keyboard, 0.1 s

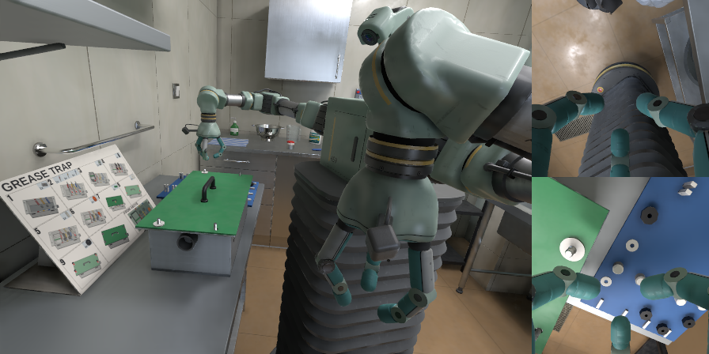R -216 294 1065, 0 100 0, 8 0 100, 38, tips 0 -27 133, 23 14 133, -23 14 133. L 130 216 247, 0 100 0, -100 0 -6, 34, tips 0 25 147, 21 -13 146, -22 -13 147. Base. Camera 492, 2 32 95, 100 -7 0

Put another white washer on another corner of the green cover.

R> f17 w4
